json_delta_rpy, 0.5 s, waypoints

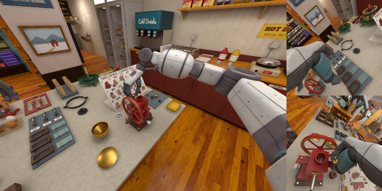R 722 -125 217, -1 -1 -100, -20 98 0, 16, tips 19 38 152, 33 71 154, 7 78 155. L 666 424 336, 0 0 -100, -98 -18 0, 83, tips 22 -6 153, 34 -109 155, 9 -109 154. Base. Head -18 37. Camera 213 -27 601, 76 -25 -61, -31 -95 0

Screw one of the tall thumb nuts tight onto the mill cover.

{"right": {"position": {"x": 1.1, "y": 0.3, "z": -0.8}, "rotation": {"roll": 0.3, "pitch": 0.2, "yaw": 26.6}, "grip": 0.19, "thumb": {"thumb_x": -0.1, "thumb_y": -4.3, "thumb_z": 0.0}, "index": {"index_x": 0.4, "index_y": 4.2, "index_z": 0.4}, "middle": {"middle_x": -0.1, "middle_y": 4.4, "middle_z": 0.4}}, "left": {"position": {"x": -0.2, "y": 0.1, "z": 0.1}, "thumb": {"thumb_x": 0.1, "thumb_y": 0.0, "thumb_z": 0.0}, "index": {"index_x": 0.0, "index_y": -0.5, "index_z": 0.0}, "middle": {"middle_x": 0.0, "middle_y": -0.7, "middle_z": -0.2}}, "base": {"forward": 0.1, "left": -0.1, "turn_left": 0.0}}
